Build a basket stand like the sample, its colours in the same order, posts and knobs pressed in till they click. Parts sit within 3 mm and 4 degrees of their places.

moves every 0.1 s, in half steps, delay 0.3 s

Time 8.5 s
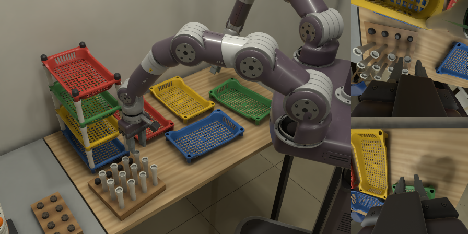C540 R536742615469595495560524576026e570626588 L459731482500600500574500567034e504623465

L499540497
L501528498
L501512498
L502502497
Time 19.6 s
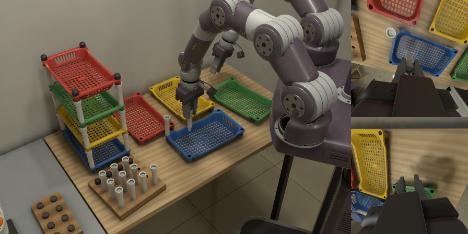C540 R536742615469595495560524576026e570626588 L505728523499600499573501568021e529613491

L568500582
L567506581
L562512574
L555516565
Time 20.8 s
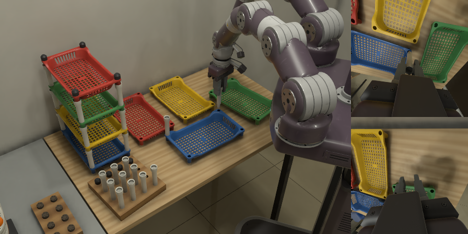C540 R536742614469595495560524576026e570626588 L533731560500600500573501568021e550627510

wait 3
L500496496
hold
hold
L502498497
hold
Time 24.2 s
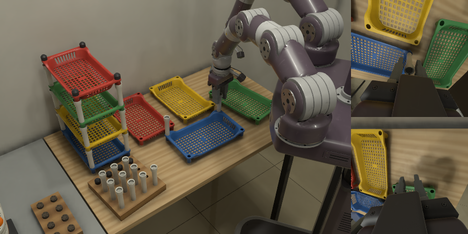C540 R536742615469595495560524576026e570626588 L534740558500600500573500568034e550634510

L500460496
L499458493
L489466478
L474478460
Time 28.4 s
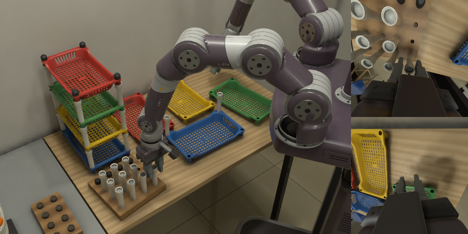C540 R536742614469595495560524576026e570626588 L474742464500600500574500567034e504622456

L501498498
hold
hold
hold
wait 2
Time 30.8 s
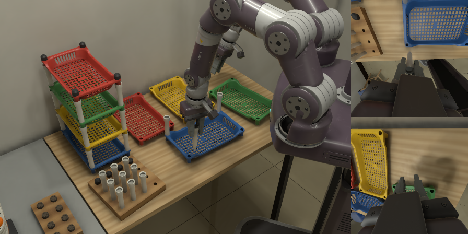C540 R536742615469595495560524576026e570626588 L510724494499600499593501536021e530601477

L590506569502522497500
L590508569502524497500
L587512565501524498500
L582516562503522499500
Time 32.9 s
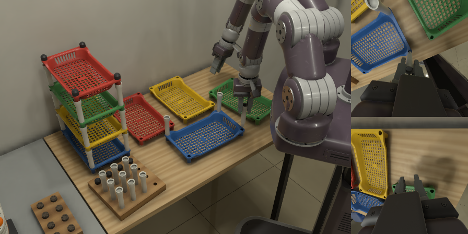C540 R536742615469595495560524576026e570626588 L554731530500600500600500495021e560610502

L498518492
L500524496
L501528498502500501500
L501526498
L500522496
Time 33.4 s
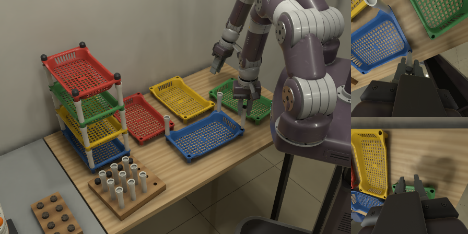C540 R536742614469595495560524576026e570626588 L554734529500600499600500495021e560611502

L501516494
L502514492
L500520491
hold
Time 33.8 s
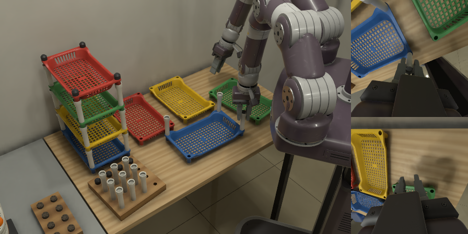C540 R536742615469595495560524576026e570626588 L554739529500600500600500495022e559616504

hold
L498518492
hold
L498516492
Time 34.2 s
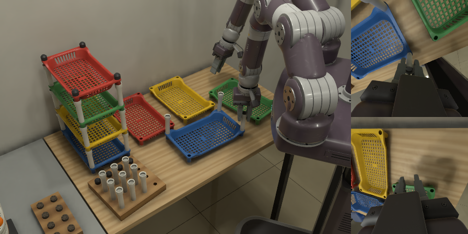C540 R536742614469595495560524576026e570627588 L554740529500600501600500495022e559617504

L499508493
L500500496497500501512
L500498496
L502498497
hold
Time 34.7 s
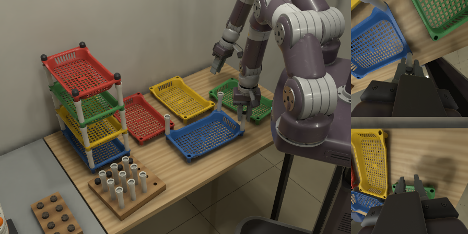C540 R536742614469595495560524576026e570627588 L554740529500600501600500495021e559616504

L504496497
L501486498
L501472498
L500456496502498501500
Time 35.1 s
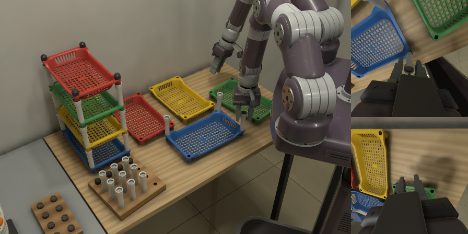C540 R536742614469595495560524576026e570626588 L554740528499600500600501495033e560616504

L495446493502496501500
L476450477500490500500
L455460461498482499500
L435484448498478499500
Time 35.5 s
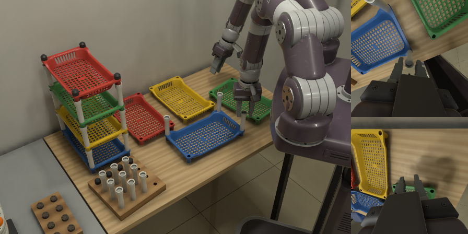C540 R536742615469595495560524576026e570626588 L554733528499600501600501496033e560612502

L424508439500476500500
L423530436500474500500
L426544440499474502500
L432550446499476502500
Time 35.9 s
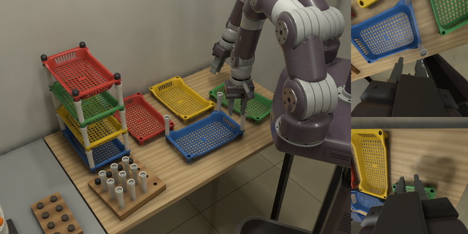C540 R536742614469595495560524576026e570626588 L543727520500600500600500509033e554604496

L441546453501480503500
L459534463501486503500
L474520476500490500500
L486510488
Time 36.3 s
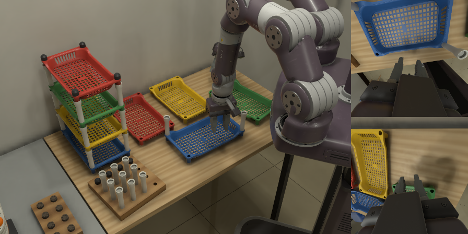C540 R536742615469595495560524576026e570626588 L528736508500600500596500527033e540610492

hold
hold
hold
R501494498 L501496498
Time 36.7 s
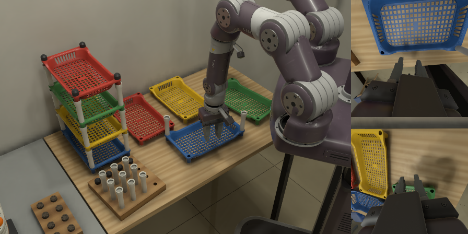C540 R536742615469595495560524576026e570626588 L523740504500600500594500533033e534614490

R501484498 L501484498
R501468498e499472502 L501470498e501472503
R502454497e498458503 L502456497e500458504
R502446497e499448502 L502446497e501448503
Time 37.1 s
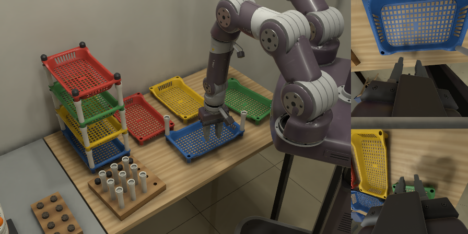C540 R536742615469595495560524576026e570626588 L523739504500600500594500533033e534614490

R502450497e499454502 L501448498e502452501
R501452498e500456500 L501452498e502456501
R500456496e500460500 L501458498e500460500
R499458497e500462500 L501460498e500462500
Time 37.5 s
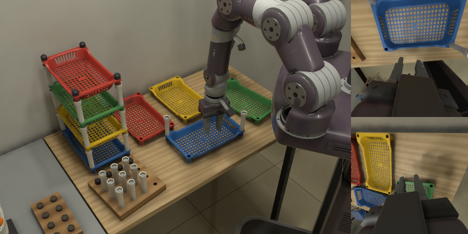C540 R536732615469595495560524576026e570617588 L523729504500600500594500533033e534605490

R501460498e499464502 L502462497e499464502
R501458498e499462502 L502458497e499460502
R502456497e499458502 L501456498e500458500
R502458497e499462502 L499460497e499462502
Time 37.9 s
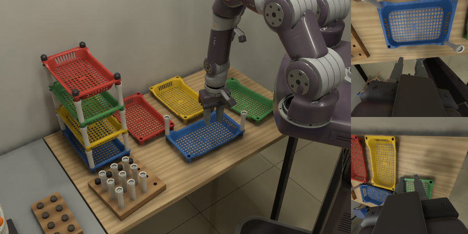C540 R536723615469595495560524576026e570608588 L523721504500600500594500533033e534596490

R502468497e499470502 L500470496e497470505
R501482498e499484502 L502482497e497484505
L501494498
hold
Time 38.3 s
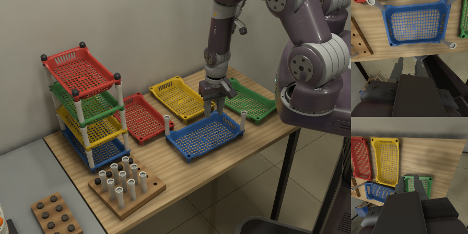C540 R536714615469595495560524576026e570599588 L523712504500600500594500533033e534587490

hold
hold
R495506493499502502500 L491502488500498500500
R485518489497506505500 L476506477500496500500
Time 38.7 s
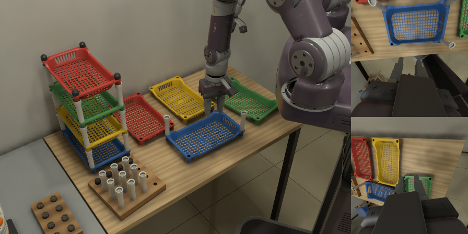C540 R536714615469595495560524576026e570598588 L523711504500600500594500533033e533585491

R470538483497510510500 L454514460500490500500
R459556479495516513500 L435520445499486502500
R449570476493520517500 L421524432501484503500
R443574475493520521500 L416526430502484501500
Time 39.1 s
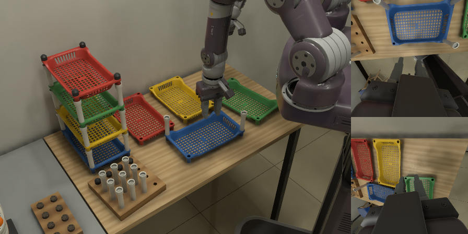C540 R533717614467594494562526574026e569600588 L520712501500600500594500535033e531586489

R443576475494520522500 L414526429500482500500
R444576473497520521500 L415524427499482502500
R449572476498520520500 L415524427499482502500
R454562479496518519500 L413524426499484502500
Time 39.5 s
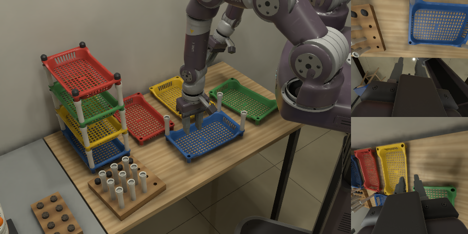C540 R522732609455589494567538563026e566616586 L503718488500600501589500546033e518591479

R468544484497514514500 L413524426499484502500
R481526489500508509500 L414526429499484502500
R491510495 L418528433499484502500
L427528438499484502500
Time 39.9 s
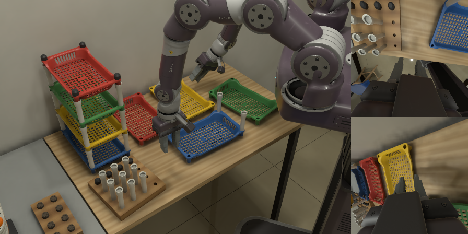C540 R511748604444583498570549553026e564637580 L485724472500600500582500557033e507598466

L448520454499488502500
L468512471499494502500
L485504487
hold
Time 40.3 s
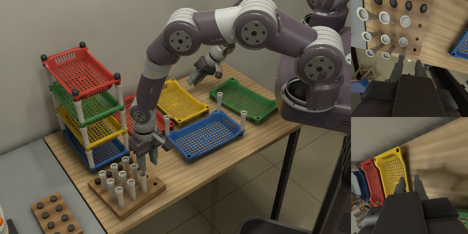C540 R509750603442581500570550551026e564642577 L468730459500600500575500566033e499608454

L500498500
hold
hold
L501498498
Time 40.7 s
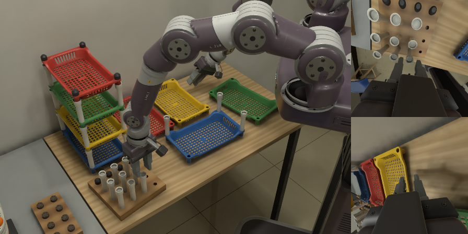C540 R509750603442581500570550551026e564642577 L465731457500600500574500567033e498612451

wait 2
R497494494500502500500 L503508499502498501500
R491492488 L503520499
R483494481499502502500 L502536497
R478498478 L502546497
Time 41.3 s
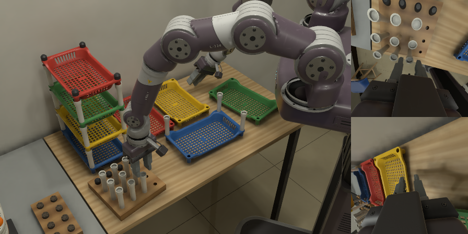C540 R509750603442581500570550551026e564642577 L465731457500600500574500567033e498612451

R480502479500502500500 L501540498
R487504486 L500526500500500500500
R495502493 L503510499
hold
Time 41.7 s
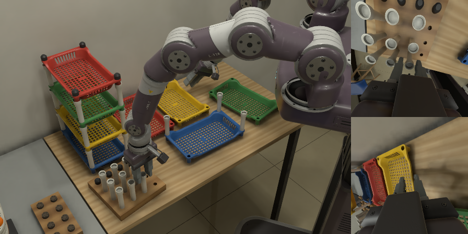C540 R505750600441581500570551550026e562642575 L465740456500600500574500568033e498619451

hold
L501498498500500500466
hold
hold
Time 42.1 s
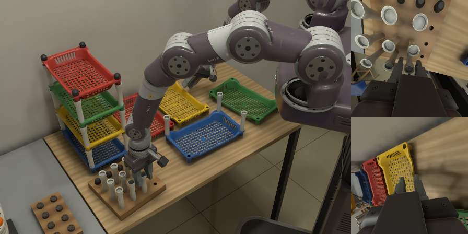C540 R504750599441581501571551549026e561643573 L465742457500600500574500568033e498622451

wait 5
L501496498
L503486499
L503474499
L504460500
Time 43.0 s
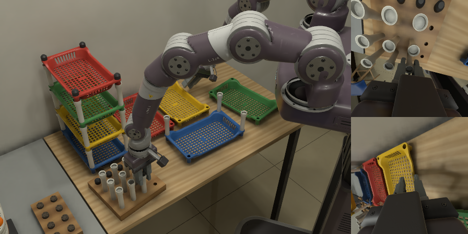C540 R504750599441581501571551550026e561643573 L465742457500600500574500568022e498622451

L507450504
L522448522
L542450540
L558460556
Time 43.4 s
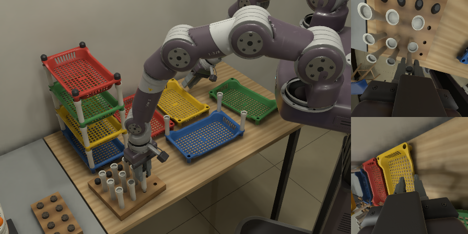C540 R504750599441581501571551550026e561643573 L466736457499600500574500568022e498617451

L568474566
L573494571
L573510574
L573516574
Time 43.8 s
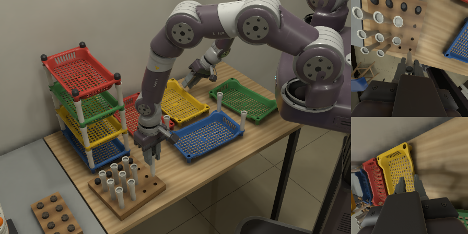C540 R504750599441581501571551550026e561643573 L475726466499600500574501568022e501605457

L572516573
L568514566
L562512560
R502498497 L547510543
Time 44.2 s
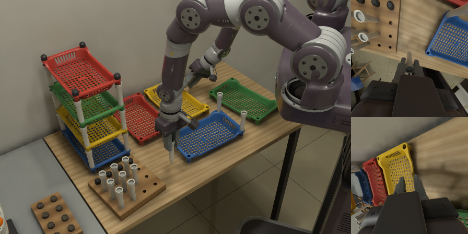C540 R504750599441581501571551549026e561643573 L490728482500600500574501568022e508603471

L529506526
L515504511
hold
hold
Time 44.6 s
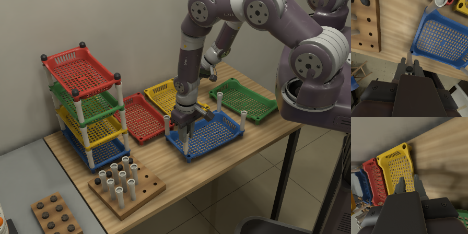C540 R504751599441581501571551549026e561643573 L501730494500600500574500568022e515605482

hold
L501498498
hold
hold
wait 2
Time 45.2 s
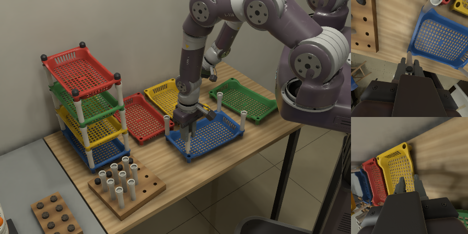C540 R504751599441581501571551549026e561643573 L502731495500600500574500568022e516606483

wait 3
L505502496
L508508493
L508518493
L502526497
L499528497
L501528498
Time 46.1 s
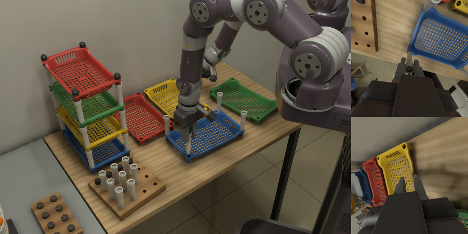C540 R504751599441581501571551549026e561643573 L503732494500600500574500568022e516606483

L505528496
L506526494
L506520494
hold
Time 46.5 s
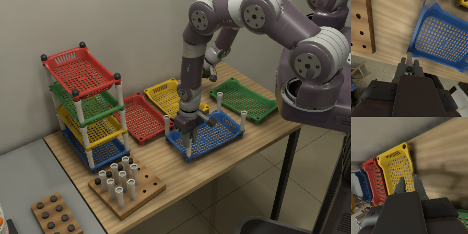C540 R504751599441581501571551549026e561643573 L503738494500600500574500568022e516612484

hold
hold
hold
hold
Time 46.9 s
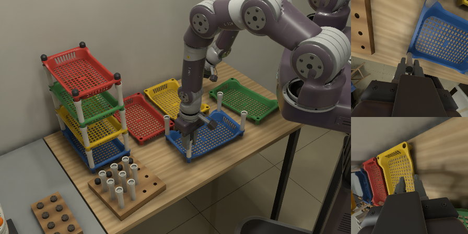C540 R504750598441581501571551550026e561643573 L503739494499600501574500568022e516614484

R498510499 L505508496
R496522500 L502498497500500500512
R494530499 L502496497
R490530497
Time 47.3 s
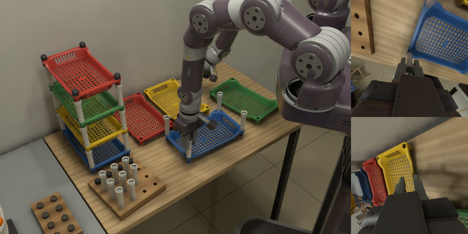C540 R504750598441581501571551550026e561643573 L503739494499600501574500568022e516614484

R489524496 L502496497
R489518496
hold
R497502498500498500500
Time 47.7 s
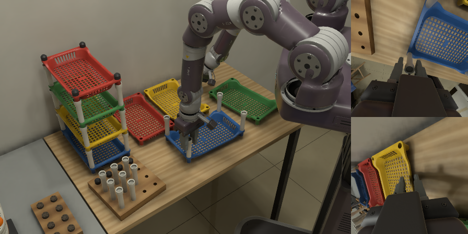C540 R502757599441581500571551549026e561650573 L503739494499600500574500568034e516613484

hold
R498502499500500500475
hold
hold
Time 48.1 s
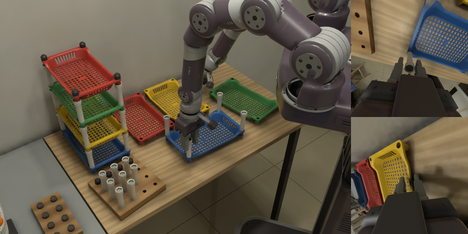C540 R501759599442581500571550550025e560653572 L503739493499600501574500568034e516613484

R502500497
L503496499
L501488498
L501476498
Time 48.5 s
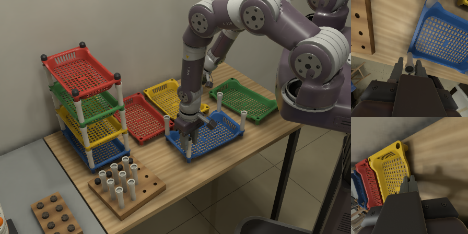C540 R500759599442581500571550550005e560653572 L503739493499600500574500568034e516613484

L502458497
R502498497 L496444495
R502488497 L481436485
R502470497 L462436474
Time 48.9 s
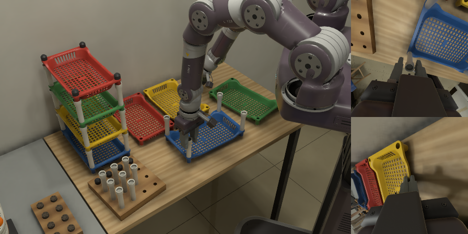C540 R500759599442581500571551550005e560654572 L503737494499600501574500568034e516611484

R499440497 L441450462
R502416497 L424464455
R501398498500500500500 L416478453
R501392498 L415490452
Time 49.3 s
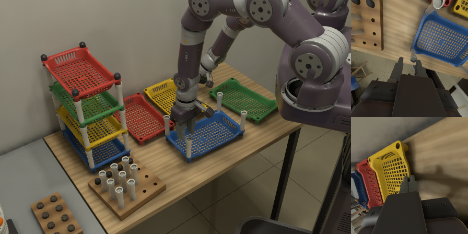C540 R500757599442581501571550550005e560651572 L498724491499600501574500568034e515599479

R500392496500496500500e491392511 L422494456e481512473
R500398491500490500500 L429492462
R501414482498480499500 L448494473
R504432468498470499500 L469498482
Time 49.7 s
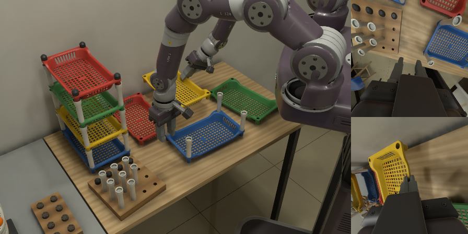C540 R500737599442581501571550550005e559630573 L481719482500600501574500568034e508597469

R503438458499464502500 L486496492
R503444449499462502500 L497498496
R506450441498462499500
R505454438498462499500
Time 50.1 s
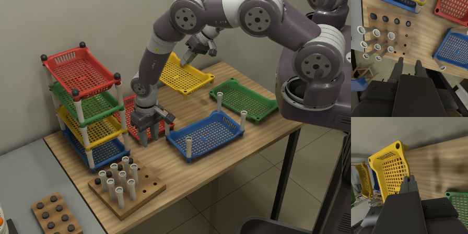C540 R501718594443582492561549561005e558609575 L469718476500600501574500568034e504600463

R505460434498462499500
R506464432500462500500
R507472431499462502500
R507478426497462501500
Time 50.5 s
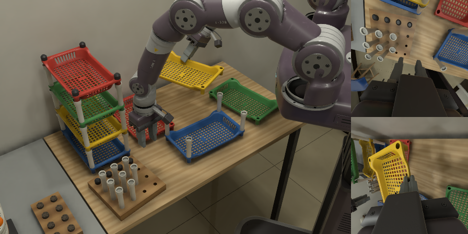C540 R501709584447582478545550574005e557601573 L469718476499600500574500568034e504600463

R507486426498462499500
R507490426500462500500
R509496427500462500500
R509500427498462499500
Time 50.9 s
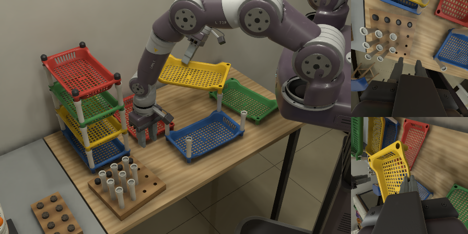C540 R502703570454581464523550584005e555596569 L469718476499600500574500568034e504600463

R509508427498464499500
R509514431499464502500
R510526434499462502500
R509534439500462500500
